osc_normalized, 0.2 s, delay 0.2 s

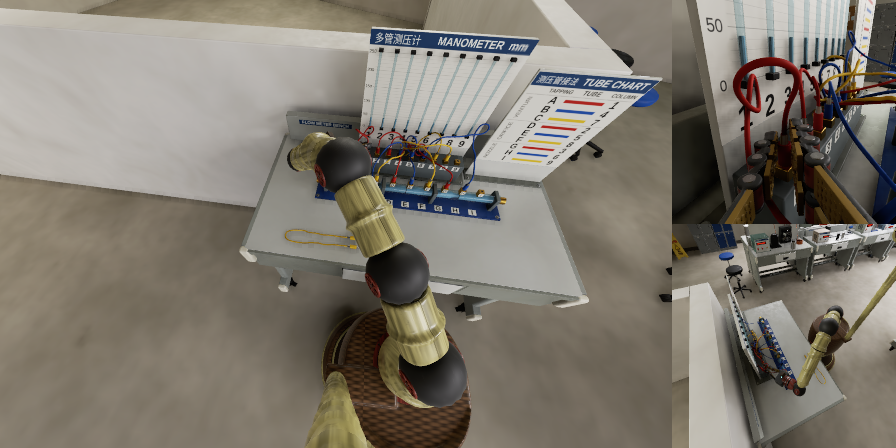R 764 152 132, 48 -87 -13, -87 -49 2, 12. Base. Camera 40 201 757, 50 5 -87, 10 -100 0

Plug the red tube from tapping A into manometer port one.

[-0.008, -0.003, 0.007, 0.000, 0.000, 0.000, 0.65, 0.000, 0.000, 0.000]
